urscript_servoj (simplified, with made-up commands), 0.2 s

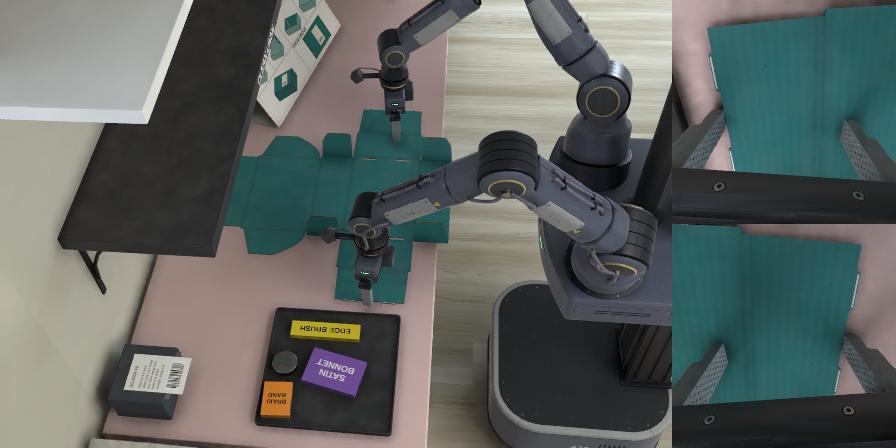R joints 11 41 7 87 -29 54 4, 525 -270 14, 0 3 -100, 13 -99 -3, 101. L joints -10 44 -13 87 -12 50 0, 531 200 15, 0 -2 -100, -15 -99 2, 101. Torso joints 484. Base. Camera 390 1137 1412, 13 -61 -78, -99 -12 -7
right: servoj([0.1989, 0.7077, 0.1205, 1.5236, -0.5013, 0.9407, 0.0704])
right: rq_move(20)
left: servoj([-0.1746, 0.7677, -0.2298, 1.5220, -0.2161, 0.8782, -0.0029])
left: rq_move(21)
set_torso([0.484])
set_base([0.000, 0.000, 0.0000])

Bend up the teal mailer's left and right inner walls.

right: servoj([0.2086, 0.6444, 0.1261, 1.6126, -0.5056, 0.8238, 0.0886])
right: rq_move(23)
left: servoj([-0.1808, 0.7080, -0.2250, 1.6040, -0.2184, 0.7726, 0.0006])
left: rq_move(23)
set_base([0.000, 0.000, 0.0004])
